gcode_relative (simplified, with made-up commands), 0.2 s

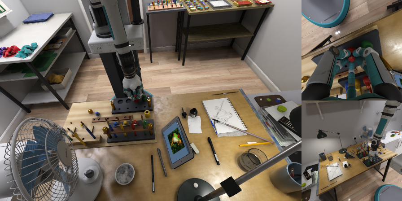R 402 142 67, 5 3 -100, 98 20 5, 20, tips 0 -18 145, 17 -6 146, 10 14 146, -11 14 146, -17 -6 145. Base. Camera 964 244 668, -65 -2 -76, 6 100 -7

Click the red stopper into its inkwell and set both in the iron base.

G91 G1 X0.0 Y0.0 Z0.0 A0.0 B0.0 C0.0 S26.9
M100 (index) -1.1 0.4 0.4
M100 (middle) -0.3 -0.6 1.0
M100 (ring) 1.4 -0.8 1.0
